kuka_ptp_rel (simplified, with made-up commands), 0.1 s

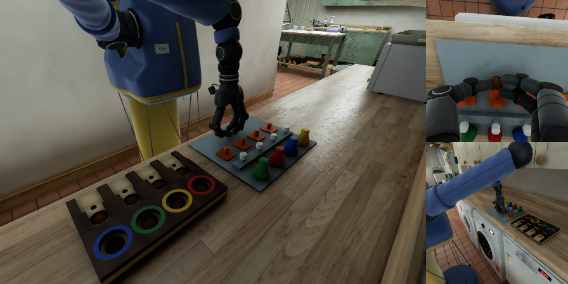R joints 118 30 -117 121 -67 10 86, 656 -98 944, 7 0 -100, -5 100 0, 15, tips 0 -22 159, 15 16 160, -15 15 160. Torso joints 630. Camera 1090 -551 1310, -63 55 -54, 65 76 1

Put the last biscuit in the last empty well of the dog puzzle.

PTP_REL {A1 0.81, A2 1.79, A3 -0.59, A4 -0.42, A5 -0.44, A6 0.63, A7 -2.30}
GRIP(0.0)
SET_index({index_x 0.0, index_y -1.6, index_z -0.5})
SET_middle({middle_x 0.0, middle_y -1.6, middle_z -0.5})
